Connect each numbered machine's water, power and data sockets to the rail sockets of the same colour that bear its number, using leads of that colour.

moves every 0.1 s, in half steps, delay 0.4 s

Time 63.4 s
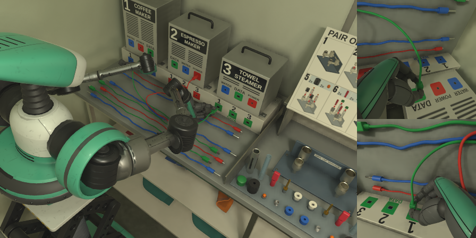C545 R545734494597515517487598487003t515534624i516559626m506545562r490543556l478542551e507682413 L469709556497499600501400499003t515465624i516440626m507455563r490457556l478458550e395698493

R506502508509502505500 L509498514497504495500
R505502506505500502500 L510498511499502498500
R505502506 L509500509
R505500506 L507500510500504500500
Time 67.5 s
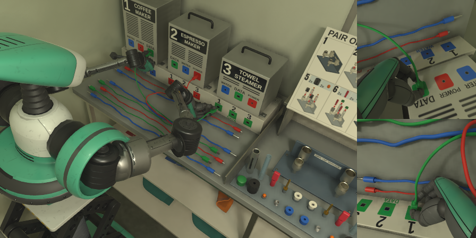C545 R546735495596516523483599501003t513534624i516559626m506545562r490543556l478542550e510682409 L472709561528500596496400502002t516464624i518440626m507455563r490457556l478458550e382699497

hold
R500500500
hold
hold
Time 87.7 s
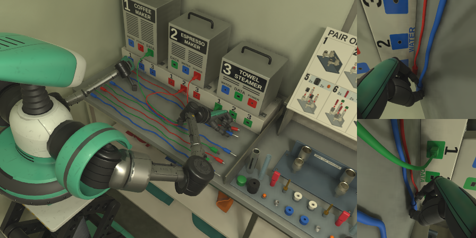C545 R561741469567564462550500587005t515534624i515563626m506544574r490540566l479539559e516696383 L437741572442564549436501423005t515467625i515439626m506456574r490460566l478461560e382719479

Rt503524490i505473488 Lt503475490i505526488m501500497r500500497
R499498498m500500497r500500497l501500497 L499498498m500500497r500500497l501500498
R499488498i505473488m500500497r500500497 L499486498m500500497r500500497l500500498
R500472500t503523490m500500497l501501498 L500470500t502479492i504523490m500500497r500500497l500500498
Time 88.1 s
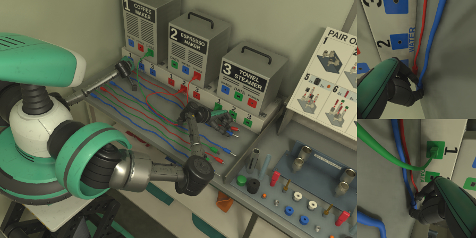C545 R561741469567564462550499587002t515535625i515561627m506544574r490540566l479539559e516696383 L437741572442564550436501423002t515465624i516441626m506456572r490460564l479461558e382719479

R498454501t502517494i503481493m500500497r500500497l500500498 L502452499t502486495i503516494m500500497r500500497l500500498
R498452501t501510497i502487496m500500497l500500498 L501452497t502488496i501513495m500500497r500499497l500499498
R498460501t501511497m500500497r499500497l500500498 L502458499m500500497l500499498
R500474500m500500497l500501498 L500474500m500500497
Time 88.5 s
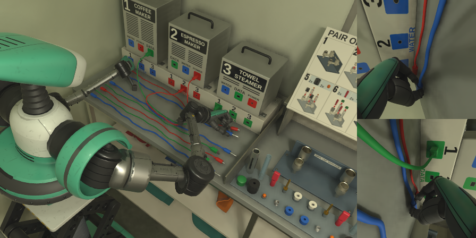C545 R561741469567564462550500587001t515536624i516560626m506544570r491540562l479539555e517696383 L437741572441565549436500423002t515465624i516442626m506456569r490460561l479460555e382719479

Rm500500497r500501498 Li502513496m500499498r499499499l500499499
R500496500
L500500500
Rm500501499r499502499l500501499 Lt503488496r500498499
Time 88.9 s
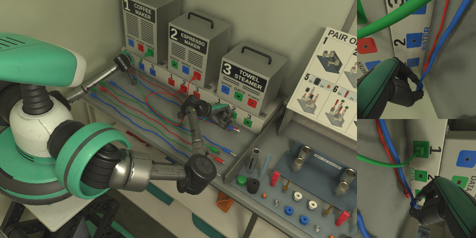C545 R560732469566564462550500587002t515535624i515560626m506544566r490540559l479540553e518693382 L437732571442565549436501423003t514466624i516441626m507456565r490459557l479459552e383717481

R499500498
hold
hold
R497494499500496500500 L497492493499504503500
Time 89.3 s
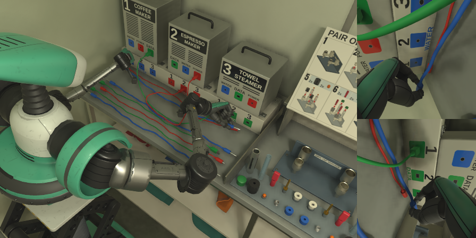C545 R560730470566564462550500587002t515535625i515560626m506544563r491541557l479540552e518693382 L437731572442564549436500423003t514466624i516441626m507455563r490459557l478458551e383717481

R494486496497490499500 L490484483500512504500
R488476493496482500500 L483472468498522505500
R482466491493476499500 L476462458499528507500
R480460490491470500500 L473454453500534509500t502486496i501515495
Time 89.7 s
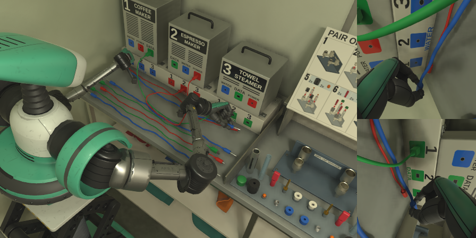C545 R560730469566564461550500587002t515535625i515560626m507545563r490542556l478541551e518693382 L437731572441564549436500423003t515466624i516441626m507455563r490457556l478458551e383717481

R479458488491468500500 L472452449498536510500t502484495i502517493
R481456487491468500500t502514495i502486495r500501500e515468457 L472450449498536510500t502482494i503519492
R481456487491468500500t502512496i502487496 L474452450498536510500t503479493i504521491
R481454489489468501500t502513495i503486495 L486460451498536510500t503477491i504523490
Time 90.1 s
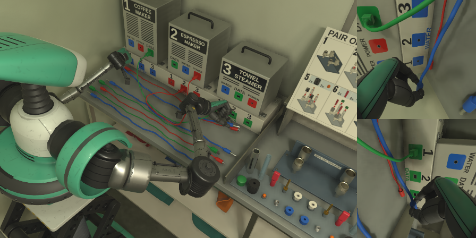C545 R558726469571563467540503592002t515535625i515560626m507545563r490542556l478541551e520691378 L435726566446563556426497433003t515466624i516441626m507455563r490457556l478458551e376720479

R479458488489468501500t501512496i502487496 L501468451498536510500t503475490i505525489
R481456489491468500500t501514495i503484495 L522478452498536510500i503526488
R481456489492468502500t501512496i502487495r500500499 L538488454496536511500
R481456489492466502500t501514495i502484494 L549492455496536511500t503479492i504522491
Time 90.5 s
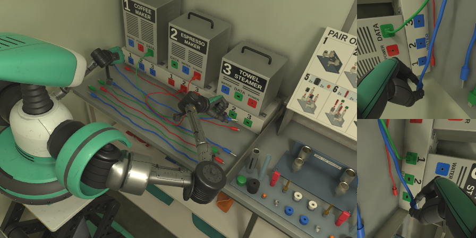C545 R555717467577560480518509598002t515536624i515560626m507545563r490543556l478541551e523685369 L430716556458560569412492454003t516466624i516442626m507455563r490457556l478458551e362721478

R481458489489466501500t501516494i502482493 L552492456498536510500t503477491i504524489
R480464496489468501500t501519493i503480492 L554494455498536510500t503479492i504522491l500500499
R480472505491468500500t502521492i504478491 L552494456498536510500t502481494i503520492
R480488518491468500500t501519493i503480492 L549502464498536510500t502483494i502518493
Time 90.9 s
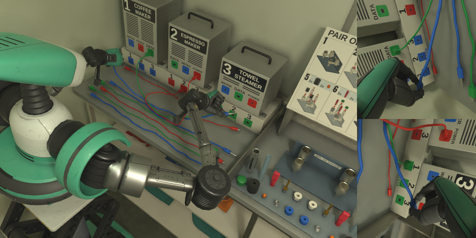C545 R551708465580559494495516599002t516536624i517560626m507545563r490543556l478541551e525680361 L434711547473558577404485478002t516465624i516442626m507455563r490457556l478458551e357720479

R478500528491468500500t500511496i502487496l500501500 L546512476497538508500t502486496i502516495m500500499
R477506535489468501500 L542528496497536508500t502483494i502518493
R478508537489468501500 L539542513497536508500t503481493i503521492
R480508538492466502500t501513496i502485495 L535550523497536508500t503478492i504523490
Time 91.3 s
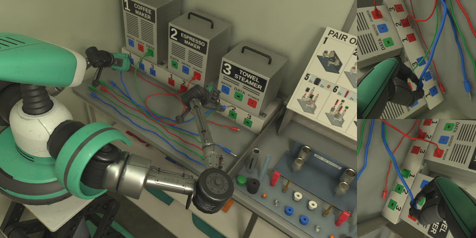C545 R547701465580559509473522594002t516536624i515560626m507545563r490543556l478541551e525675356 L445710538489558581403477503002t516465624i516441626m507455563r490457556l478458551e360718481

R484510536492466502500t501512497i502487496 L534550526497536508500t503476491i503525489
R496510535491468500500t502514496i503484495 L531546528499534507500t503475490i505525489
R509512533491468500500t502517494i503482493e502496528 L527542529499530507500t502474490i505526488m500500501
R518512534493472499500t502519493i503480492e501496530 L523538531498524505500
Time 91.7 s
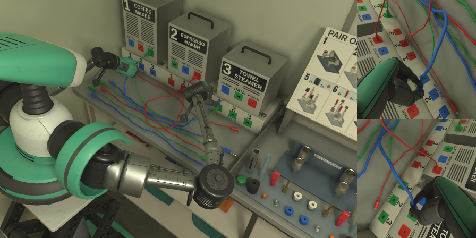C545 R542701472577560523452529583002t515536624i515560626m507545563r490543556l478542550e525675360 L455715536506559581408471528003t516466625i517442626m507455562r490457556l478458550e361717483

R526512532496476500500t502517494i503482493 L523536529500518504500
R526514532496484500500t502514495i503485495 L523534529501510502500t502481493i503520492
R524512528t501513496i502486496 L522532527t501487496i502513495m500500499
R516510521t501512496i502487496 L516524521t502486496i503515495
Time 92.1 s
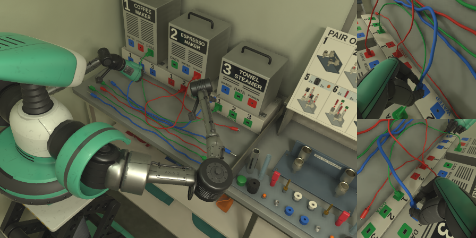C545 R540704480569562536435534568002t515536624i516560626m507545563r490543556l478542550e526675366 L462725541521560577419467549002t515466625i516442626m507455562r490457556l478458550e362714486

R512506512 L511516515500500500500t501487496i502514495
R505502506
Lm500500501
R499498498500498500500
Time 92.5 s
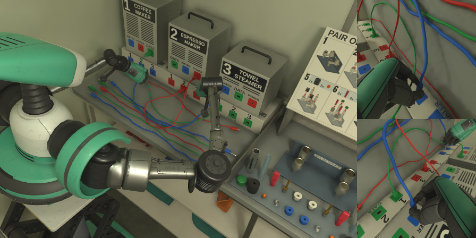C545 R545707487565564542427536558002t515536624i516560626m507545563r490543555l478542550e525676373 L467732547527561575424465555003t515466625i516441626m507455563r490457556l478458550e367713488

R499498498
R500498500500500500500
hold
hold
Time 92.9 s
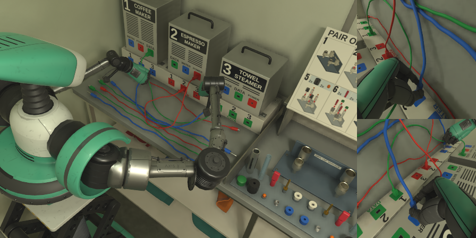C545 R547708489565563542427536558002t515536624i516560626m507545563r490543555l478542550e525676375 L469734549527561575424465555003t515466625i516441626m507455562r490457556l478458550e369712488

R506498504496500502500 L502498508496506502500
R511498510495500504500 L504498514495512503500
R513498514495502504500 L506498517496512500500
R510500511 L507500514
R507498510498500501500 L508498512498502501500
